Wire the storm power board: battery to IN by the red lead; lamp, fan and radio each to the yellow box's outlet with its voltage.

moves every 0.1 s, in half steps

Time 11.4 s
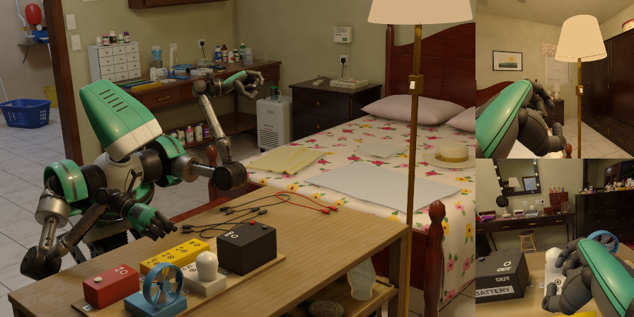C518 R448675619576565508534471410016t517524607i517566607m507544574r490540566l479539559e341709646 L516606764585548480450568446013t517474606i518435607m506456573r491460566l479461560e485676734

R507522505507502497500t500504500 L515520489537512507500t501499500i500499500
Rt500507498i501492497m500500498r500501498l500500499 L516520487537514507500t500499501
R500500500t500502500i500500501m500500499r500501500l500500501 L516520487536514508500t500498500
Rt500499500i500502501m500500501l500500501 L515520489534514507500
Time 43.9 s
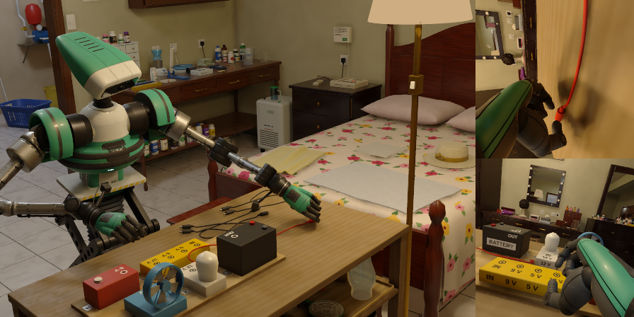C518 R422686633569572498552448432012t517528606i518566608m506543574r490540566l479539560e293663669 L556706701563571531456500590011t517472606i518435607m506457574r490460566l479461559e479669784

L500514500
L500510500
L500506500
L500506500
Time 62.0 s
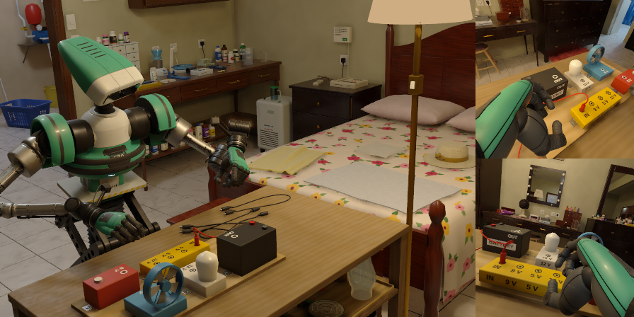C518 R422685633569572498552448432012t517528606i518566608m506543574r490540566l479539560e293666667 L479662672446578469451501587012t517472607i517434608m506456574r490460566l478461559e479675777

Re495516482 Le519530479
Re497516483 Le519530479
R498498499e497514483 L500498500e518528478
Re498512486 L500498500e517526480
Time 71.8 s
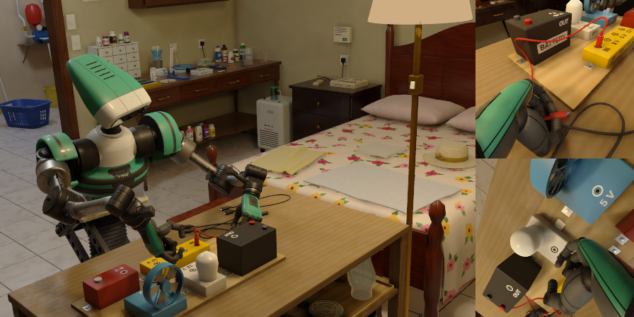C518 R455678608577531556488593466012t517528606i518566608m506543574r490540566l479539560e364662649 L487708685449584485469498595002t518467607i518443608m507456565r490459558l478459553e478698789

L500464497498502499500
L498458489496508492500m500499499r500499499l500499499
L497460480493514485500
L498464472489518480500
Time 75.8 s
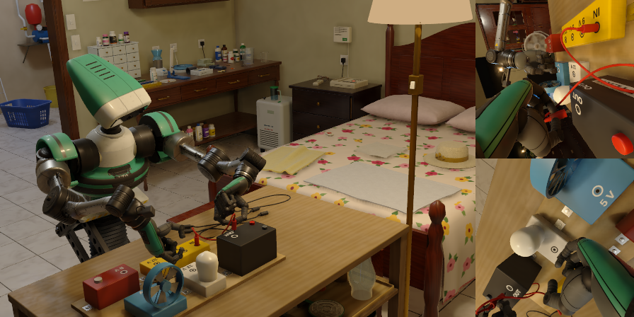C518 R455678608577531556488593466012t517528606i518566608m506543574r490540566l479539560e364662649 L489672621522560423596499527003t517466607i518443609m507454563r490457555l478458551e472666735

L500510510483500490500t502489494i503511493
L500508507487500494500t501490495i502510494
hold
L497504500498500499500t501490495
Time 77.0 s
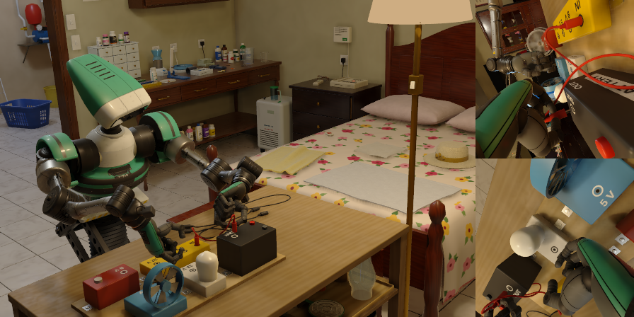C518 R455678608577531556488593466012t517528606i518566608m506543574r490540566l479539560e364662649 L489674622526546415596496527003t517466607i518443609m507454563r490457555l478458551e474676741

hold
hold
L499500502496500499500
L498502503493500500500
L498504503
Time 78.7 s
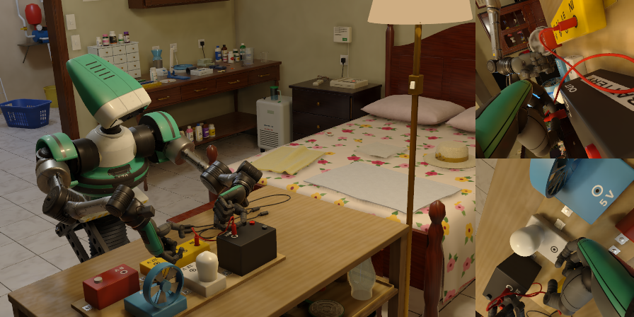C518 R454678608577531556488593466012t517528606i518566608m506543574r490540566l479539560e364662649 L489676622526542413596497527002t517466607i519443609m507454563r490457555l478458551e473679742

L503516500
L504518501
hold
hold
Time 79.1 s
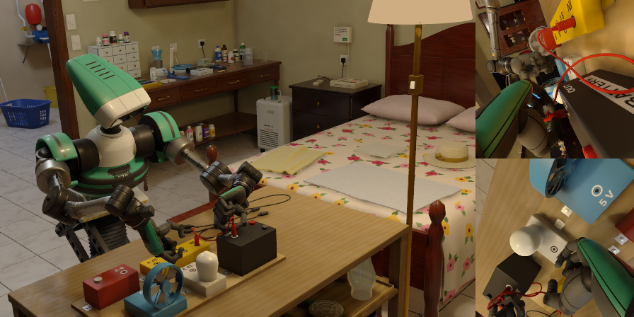C518 R454678608577531556488593466012t517528606i518566608m506543574r490540566l479539560e364662649 L489676622526542413596497527002t516465606i519443609m507454563r490457555l478458551e473679742

hold
L503514500
hold
L506518499
L507520500
L507524500
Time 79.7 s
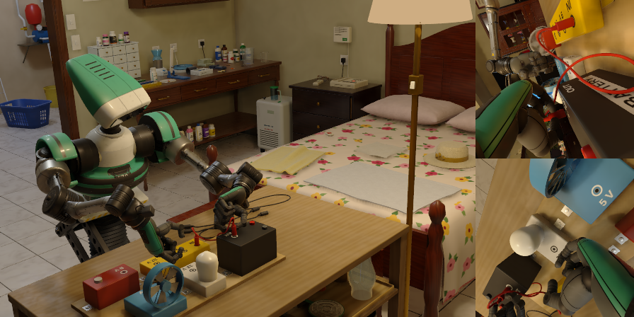C518 R454678608577531556488593466012t517528606i518566608m506543574r490540566l479539560e364662649 L489676622526542413596497527002t516465606i519443609m507454563r490457555l478458551e473679742

L507526500
L507524500
hold
hold
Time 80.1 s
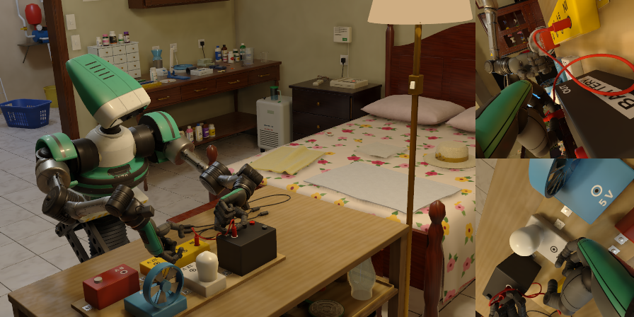C518 R454678608577531556488593466012t517528606i518566608m506543574r490540566l479539560e364662649 L489678622525542413596497527002t515465606i519443609m507454563r490457555l478458551e473680742

hold
L504510501
L502506501
L502502501
L499496502
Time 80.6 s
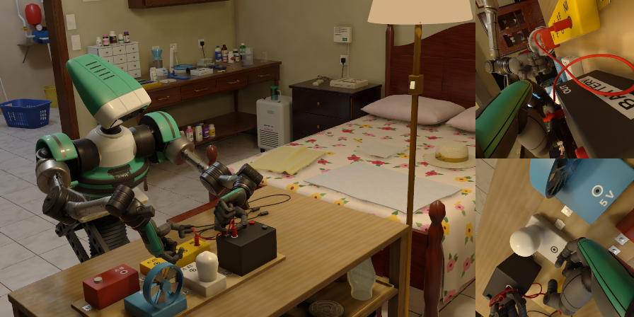C518 R455678608577531556488593466012t517528606i518566608m506543574r490540566l479539560e364662649 L489678622526542413596498527002t515465606i519443609m507454563r490457555l478458551e473680742

L499494502
L499492502
hold
hold
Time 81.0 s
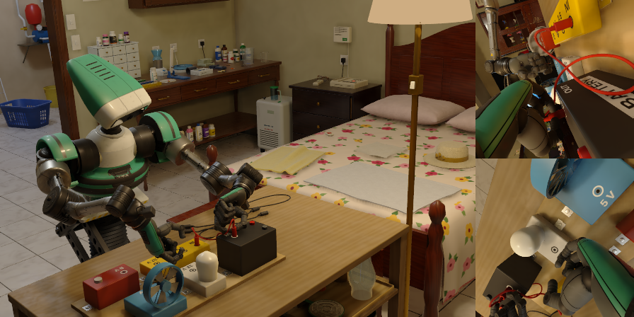C518 R455678608577531556488593466012t517528606i518566608m506543574r490540566l479539560e364662649 L489677622526543413596497527002t517465606i519443609m507454563r490457555l478458551e473680742

hold
L500496503t503482489i503518487m500501501r500500501l500500501
L500498503t502491495i501508493m500501505r500502504
Lt501502499i499496497m500501508r500503508l501501504
Lt501507501i499492499m500499507r500502505l501502505
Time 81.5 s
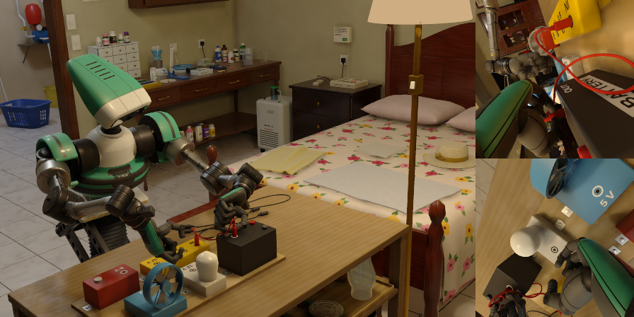C518 R455678608577531556488593466012t517528606i518566608m506543574r490540566l479539560e364662649 L489677622526542413596497527002t517465606i518442608m507456567r490459559l478458552e473680742

Lt500508502i499491500
Lt500506501i499494501m500500502r500500502
Lt500501499i500498500m500502503l500500502
Lr500500502
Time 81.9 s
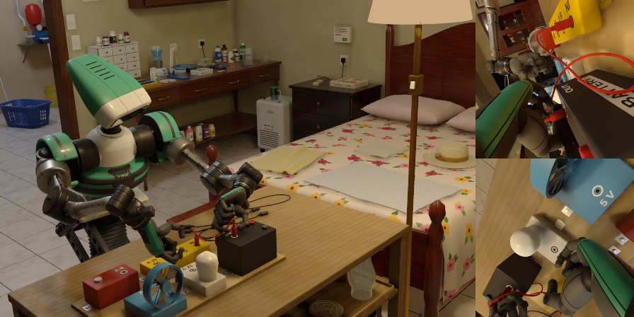C518 R455678608577531556488593466012t517528606i518566608m506543574r490540566l479539560e364662649 L489677622526542413596497527013t518473607i517434608m507456572r490460563l478460557e473680742

L499502502i500501500r500500502l500500502
Lr500500502
hold
hold
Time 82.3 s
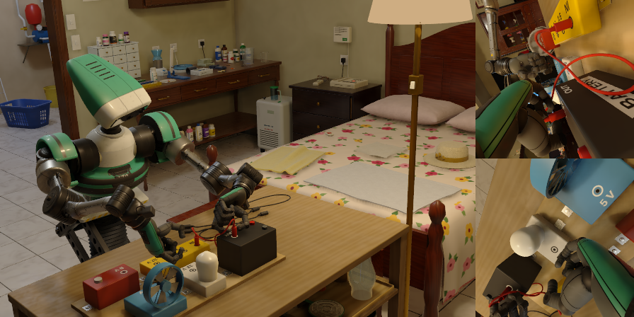C518 R455678608577531556488593466012t517528606i518566608m506543574r490540566l479539560e364662649 L489677622526542413596497527011t518472606i517435608m507457574r490460566l478460559e473680742

R496490502494498498500 L496494512l501501501
R490480503488494499500 L492488526
R486474502480488501500 L490476535
R485472504473484500500 L490466535
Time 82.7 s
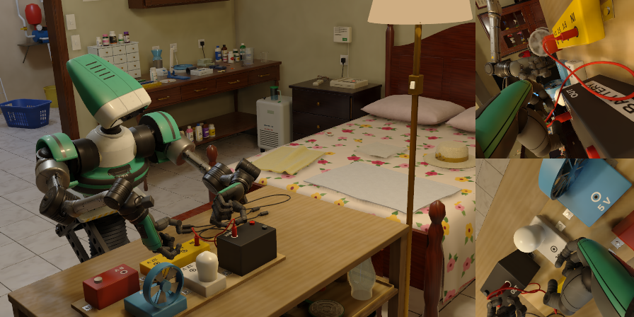C518 R453675608574535557490590458012t517528606i518566608m506543574r490540566l479539560e362662648 L488675626526542413596497527011t518472606i517435608m507457574r490460566l479461560e474682746

R482474505468484500500 L494446525
R479476505468482500500 L496432512
R478476504468480500500 L497424500
R478476504468480500500 L499430494
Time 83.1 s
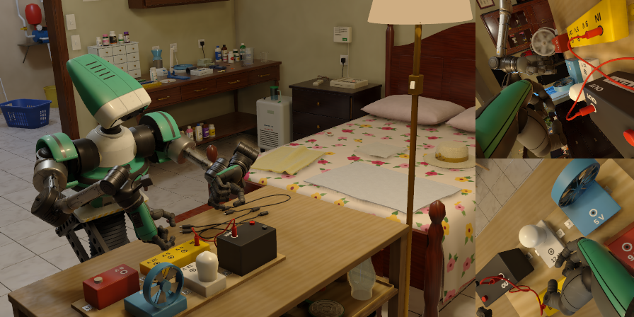C518 R448670609566550556498576435012t517528606i518566608m506543574r490540566l479539560e356662647 L487661629526542413596497527011t518472606i517435608m507457574r490460566l479461560e477678746

R479476505466482500500 L502436494
R478476507466482500500e476506495 L502448497
R478476507468482500500 L501470498
R478478507468480500500
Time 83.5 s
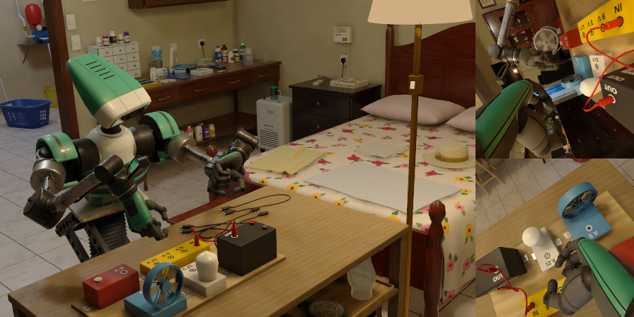C518 R443666610559563551507558419012t517528606i518566608m506543574r490540566l479539560e351663646 L487652629526543413596497527011t518472606i517435608m507457574r490460566l479461560e477671742

R478480507467480501500
R478480507466482500500
R478478507467482499500 L499498502
R477480508468480500500
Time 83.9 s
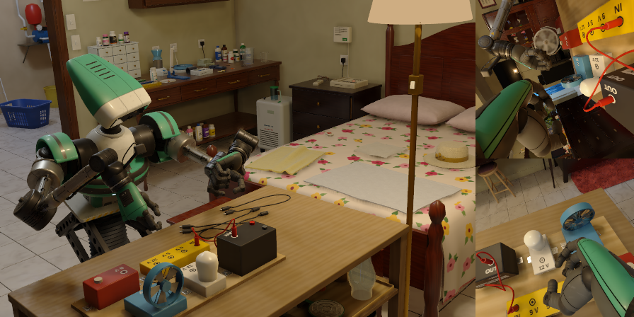C518 R439662611552574542519537409012t517528606i518566608m506543574r490540566l479539560e344663645 L487652629526542413596497527011t518472606i517435608m507457574r490460566l479461560e477671742

R477480508468480500500
R477482508466482500500
R477482508466482500500
R477482508468480500500
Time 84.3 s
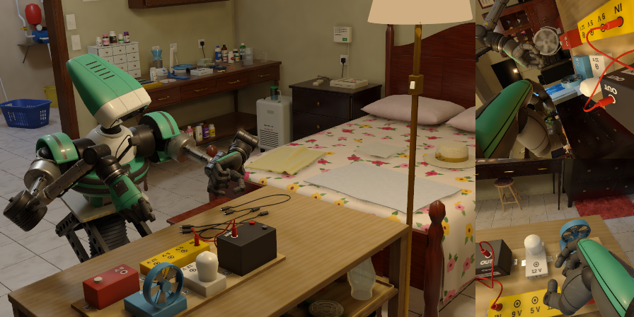C518 R434659612547583529532515406012t517528606i518566608m506543574r490540566l479539560e337663644 L487652629526542413596497527011t518472606i517435608m507457574r490460566l479461560e477671743

R477482508468480500500
R477482508467482499500
R477484508467482499500
R477484508468482500500
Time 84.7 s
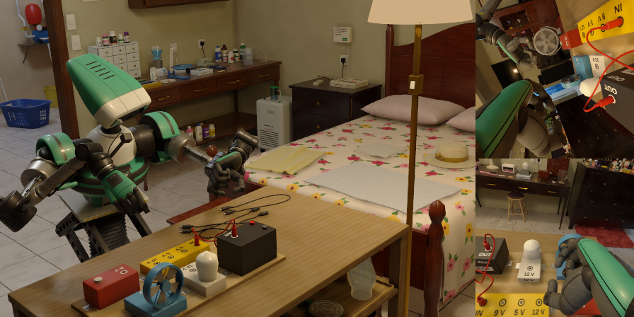C518 R429656613544589515545492411012t517528606i518566608m506543574r490540566l479539560e329663645 L487652629526542413596497527011t518472606i517435608m507457574r490460566l479461560e477671743

R477484508467480501500
R477486508467480501500
R477488508468482500500
R475488507467482499500
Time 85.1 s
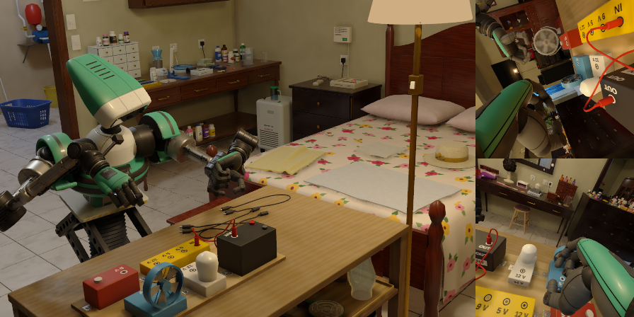C518 R425653614543590501555475420012t517528606i518566608m506543574r490540566l479539560e321663646 L487652629526542413596497527011t518472606i517435608m507457574r490460566l479461560e477671743

R475488507467480499500
R477490508467480499500
R477492508468482500500
R477494508468482500500
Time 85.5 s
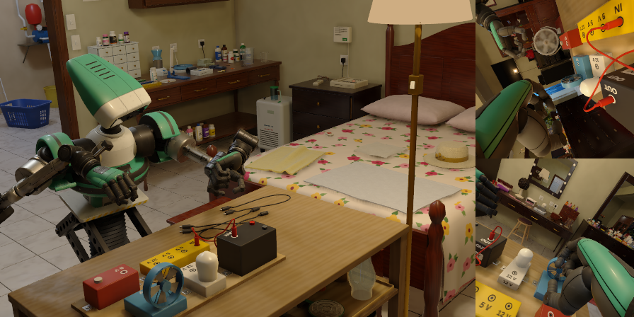C518 R419651615544588484566456440012t517528606i518566608m506543574r490540566l479539560e311663649 L487652629526542413596497527011t518472606i517435608m507457574r490460566l479461560e477671743

R480496508471484499500
R481500506476486500500
R485504504480488501500
R489508502486492500500
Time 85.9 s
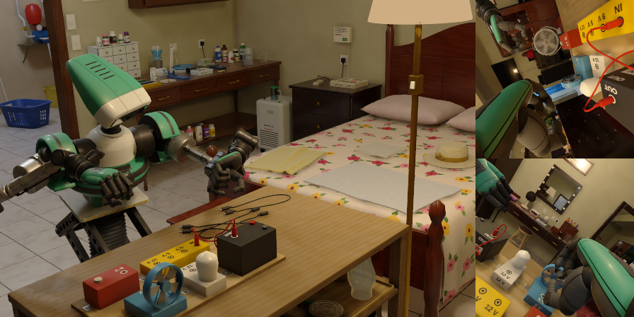C518 R416651616546584473571447455012t517528606i518566608m506543574r490540566l479539560e302661653 L487652629526542413596497527011t518472606i517435608m507457574r490460566l479461560e477671743

R494506501493496500500
hold
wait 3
L500498500
L500496500
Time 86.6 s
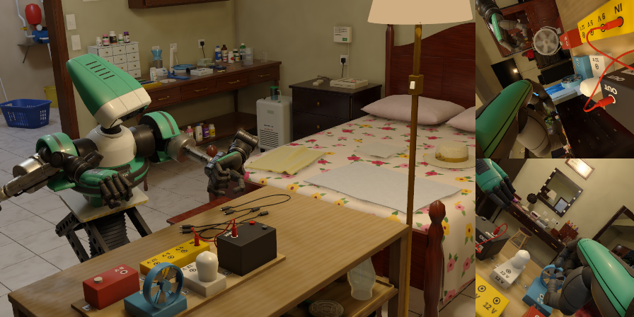C518 R415652616547584472572446457012t517528606i518566608m506543574r490540566l479539560e300661654 L487652629526542413596497527011t518472606i517435608m507457574r490460566l479461560e477671742

hold
hold
hold
B500500504
B501500514
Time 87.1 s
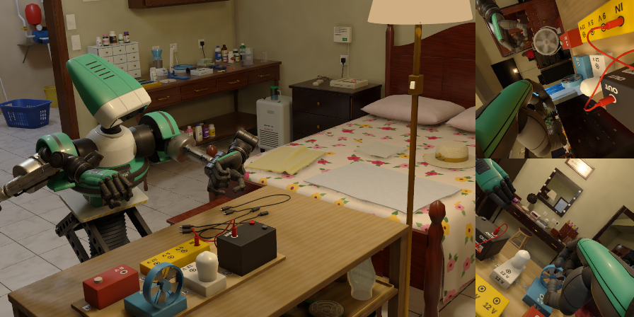C518 R416652616547584472572446457012t517528606i518566608m506543574r490540566l479539560e300661653 L488652629526542413596497527011t518472606i517435608m507457574r490460566l479461560e477671743

B502500529
B503500544
R503500502 B503500556
B504499566
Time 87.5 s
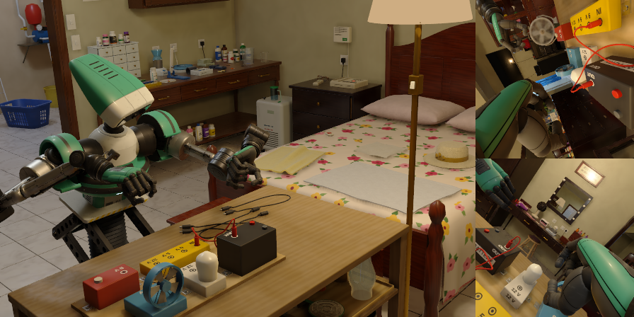C518 R434652622550584478577446465012t517528606i518566608m506543574r490540566l479539560e315661646 L504652643536543417592497539011t518472606i517435608m507457574r490460566l479461560e480671755

B505499572
B505500575
B504500574
B504500569
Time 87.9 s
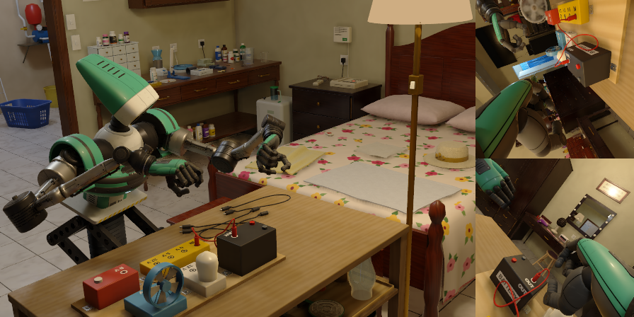C518 R465652639553584489582446482012t517528606i518566608m506543574r490540566l479539560e343661637 L529652674553543426582497557011t518472606i517435608m507457574r490460566l479461560e482671778

B504499561
B503500550
B502500536
B501500520
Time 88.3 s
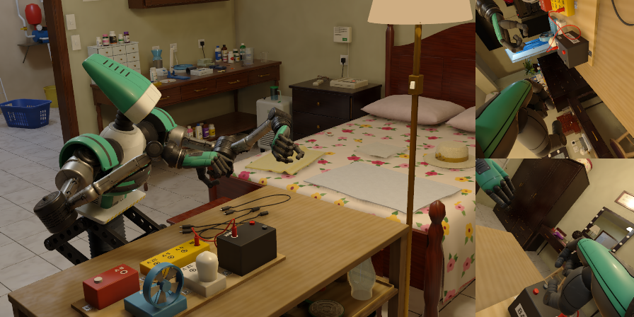C518 R484652654554584497584446495012t517528606i518566608m506543574r490540566l479539560e364661634 L541652698563543435573497568011t518472606i517435608m507457574r490460566l479461560e480671794

hold
hold
hold
hold
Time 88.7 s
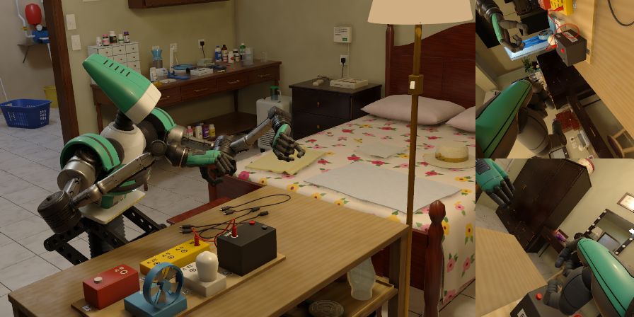C518 R485652655554584498584446496012t517528606i518566608m506543574r490540566l479539560e365661634 L542652700564542436572497569011t518472606i517435608m507457574r490460566l479461560e479671796

hold
R492480504504500501500
R483462507509502501500
R476458510517504504500
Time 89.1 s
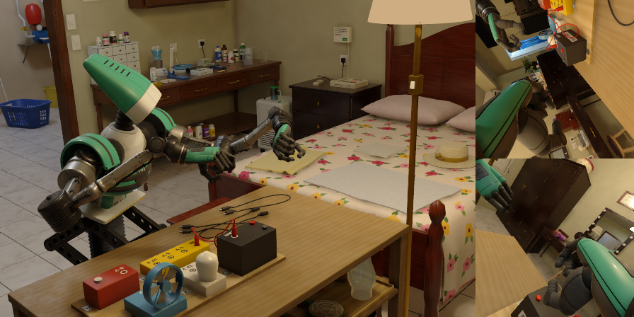C518 R483648656554584500584446493012t517528606i518566608m506543574r490540566l479539560e366660634 L542652700564543436572497569011t518472606i517435608m507457574r490460566l479461560e479671796

R478470511526506508500
R479476509535508510500
R479482509536510511500
R479484509536510511500
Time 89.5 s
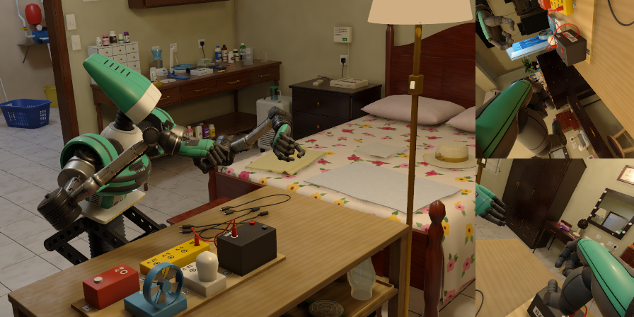C518 R479643659549586516586455477012t517528606i518566608m506543574r490540566l479539560e366658633 L542652700564542436572497569011t518472606i517435608m507457574r490460566l479461560e479671796

R478486511536510511500
R478490511535512513500
R480494511535512513500
R481494509535512513500
